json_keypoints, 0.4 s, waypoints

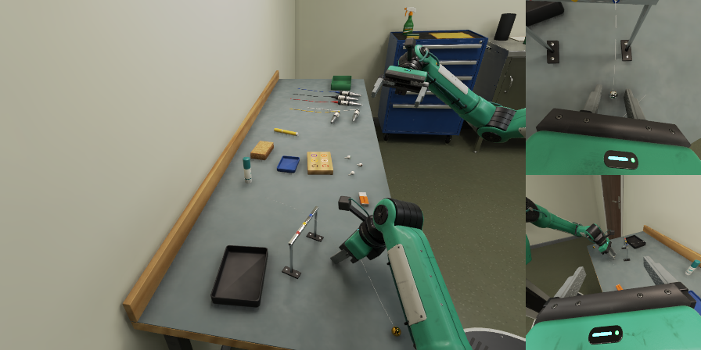R 601 -12 300, -25 92 -30, 95 29 11, 110. L 497 350 16, 54 3 -84, 6 -100 0, 42. Camera 194 848 608, 65 -55 -53, -67 -74 -5
{"right": {"points": [630.8, -122.5, 335.9, 539.4, -30.6, 293.4, 663.0, 7.0, 307.5]}, "left": {"points": [433.0, 346.1, 117.2, 499.1, 318.8, 16.0, 495.5, 380.7, 15.9]}}

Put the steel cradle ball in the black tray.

{"right": {"points": [630.7, -122.5, 335.6, 539.2, -30.6, 293.1, 662.9, 7.0, 307.2]}, "left": {"points": [432.7, 346.5, 117.2, 497.8, 339.8, 16.1, 496.8, 359.7, 16.1]}}
